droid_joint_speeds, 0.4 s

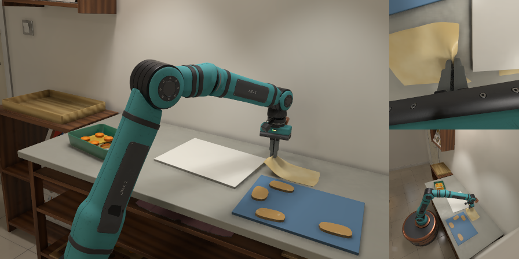R joints 28 19 87 -3 73 -25, 747 -378 61, 0 -6 -100, 5 100 -6, 3. Camera -574 -574 600, 87 35 -33, 40 -92 7

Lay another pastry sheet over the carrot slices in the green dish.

[0.00, -0.03, -0.39, 0.00, 0.42, -0.02, 0.98]
